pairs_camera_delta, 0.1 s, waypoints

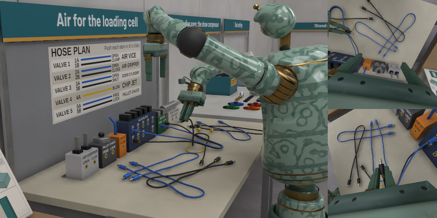R 86 39 1679, -35 89 -29, -78 -11 61, 14. L -28 -121 1466, 1 98 20, -40 18 -90, 110. Base. Camera 532, 0 -98 -20

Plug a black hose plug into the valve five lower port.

R: position x=-10 y=-8 z=+39 rotation rx=+0.5 ry=+13.9 rz=+2.8 grip=-9 | L: position x=+0 y=+0 z=+0 | base forward=+0 left=+0 turn_left=+0.0
